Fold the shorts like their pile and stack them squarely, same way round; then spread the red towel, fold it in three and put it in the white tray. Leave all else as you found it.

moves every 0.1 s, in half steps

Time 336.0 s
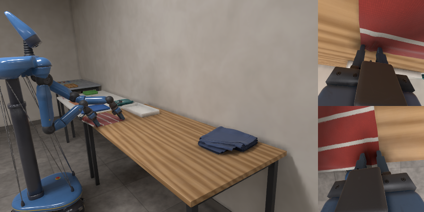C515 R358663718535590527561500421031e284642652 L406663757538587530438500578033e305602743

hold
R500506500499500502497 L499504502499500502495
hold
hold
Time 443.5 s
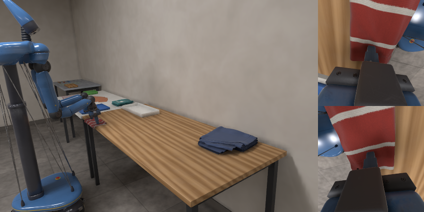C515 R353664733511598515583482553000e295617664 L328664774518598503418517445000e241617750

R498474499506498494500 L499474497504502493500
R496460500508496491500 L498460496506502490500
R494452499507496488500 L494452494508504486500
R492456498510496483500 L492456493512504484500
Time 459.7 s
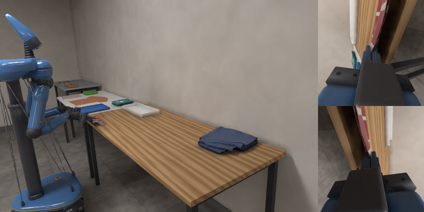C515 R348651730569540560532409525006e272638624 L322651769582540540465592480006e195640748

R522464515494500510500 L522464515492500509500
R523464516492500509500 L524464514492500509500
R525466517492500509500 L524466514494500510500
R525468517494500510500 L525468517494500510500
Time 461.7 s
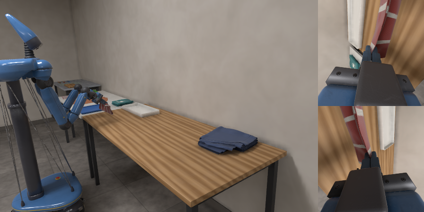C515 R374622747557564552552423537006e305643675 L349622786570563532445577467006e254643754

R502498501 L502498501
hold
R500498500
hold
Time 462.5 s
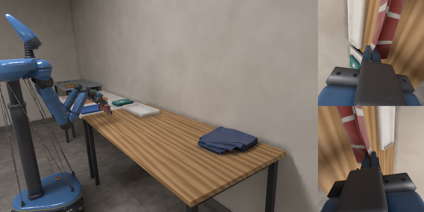C515 R375622747557564552552423537006e305643676 L349622787570563532445577467006e254643754

hold
hold
hold
hold
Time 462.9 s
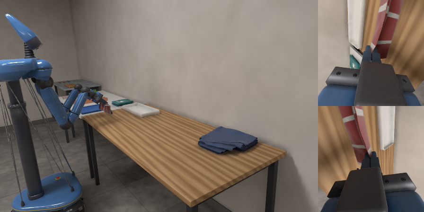C515 R375622747557564552552423537006e305643676 L349622787570563532445577467006e254643754

hold
hold
hold
hold
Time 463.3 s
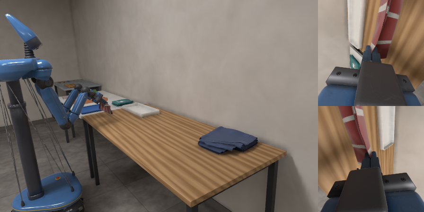C515 R375622747557564552552423537006e305643676 L349622787570563532445577467006e254643754

hold
hold
hold
hold
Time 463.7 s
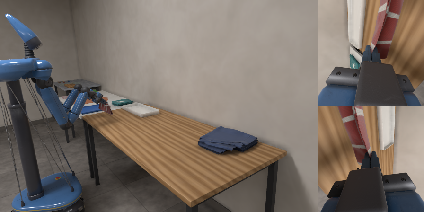C515 R375622747557564552552423537006e305643676 L349622787570563532445577467006e254643754

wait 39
B502500500
B507501500
B514501499
L502502504499500502500 B521502499
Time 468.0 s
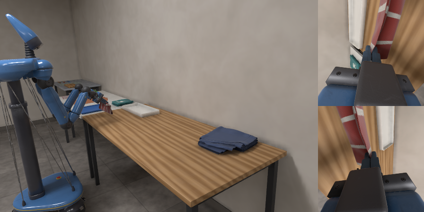C515 R376621748557563552552423537006e308643678 L350621787571563532446577467006e257643755

B527502499
B532503499
B534503499
B534503499
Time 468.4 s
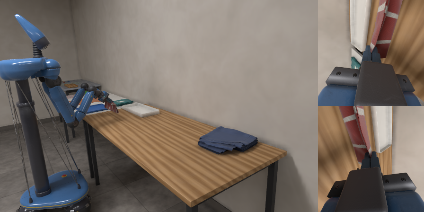C515 R388622757557564552552423537006e318643686 L362622797570564532445577467006e268642764

B532503499
B530503499
B526502499
B520502499
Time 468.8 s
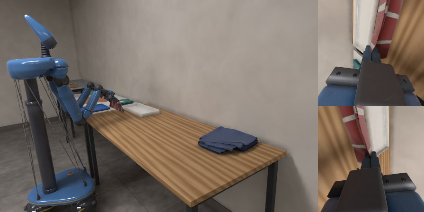C515 R399622765557564551552423537006e329643694 L374622805570564531445577467006e279642773

B513501500
B506500500
hold
hold
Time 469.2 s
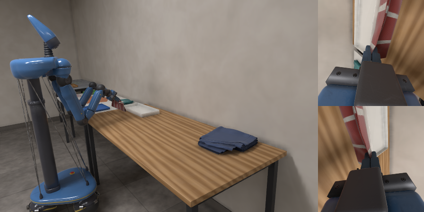C515 R402622767557564551552423537006e332643696 L377622807570564531445577467006e282642775

hold
hold
hold
hold
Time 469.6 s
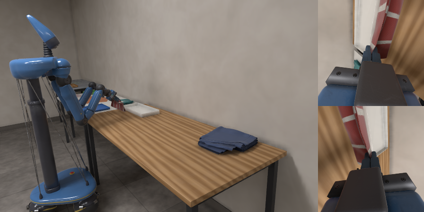C515 R402622767557564551552423537006e332643696 L376622807570564531445577467006e282642775

hold
hold
R507500504 L505498503
R515500511 L515500511
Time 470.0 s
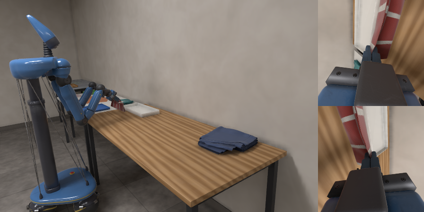C515 R402622767557564552552423537006e332643697 L377622807570564531445577468006e282642775

R522500517 L524502518
R529502521 L529502521
R538500526 L536500525
R545500530499500502500 L544500532
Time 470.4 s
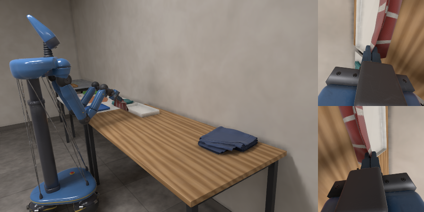C515 R408622771557564551552423537006e336641701 L382622811570564531445577467006e287640777

R547502534 L547502534499500502500
R548502537 L549502535
R551500536 L550500538
R551500536 L550500538
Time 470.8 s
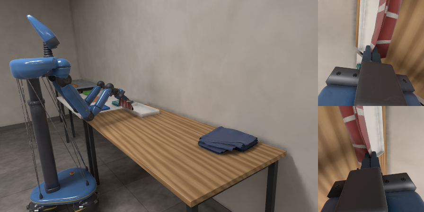C515 R418623779557565551553424538006e344636707 L393623819570565531444576467006e296636782

R549500535500500500500 L549500535
R549500535 L549500535500498500500
R551502536 L549500535
R551502536499500502500 L549500535499500502500
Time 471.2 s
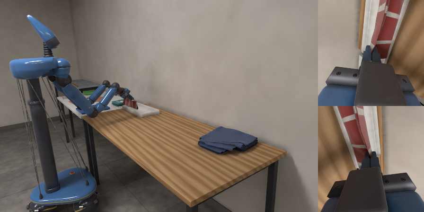C515 R431623789557565551553424538006e351631713 L406623828569565531444576467006e304631786

R549500535 L549500535
R549500535 L548502537
R549502535 L550502538
R549500535500498500500 L551500536
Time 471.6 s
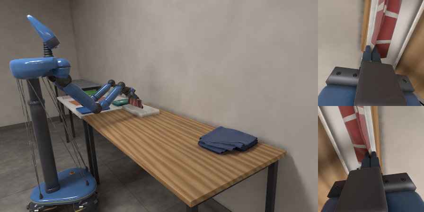C515 R443624797556566551554425538006e359624719 L417624837569566531443575466006e312623791

R551500536 L549500535
R551500536500500500500 L549500535
R547500534 L547500534500498500500
R544500532499500502500 L544500532
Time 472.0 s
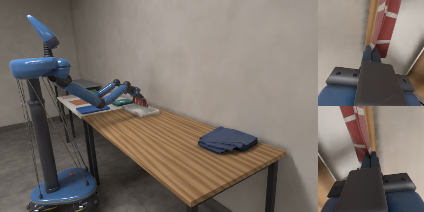C515 R454624805555566551554425539006e367614725 L428624845568566531443575466006e320614796

R538500526 L537500528499500502500
R531500522 L531500522
R522500517 L523498516
R516498512 L515498511
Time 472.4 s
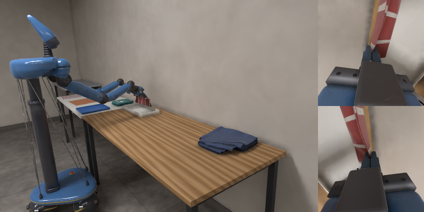C515 R462624811555567550554426539006e372605729 L436624850568567531442574465006e325605800

L507498504
hold
hold
hold
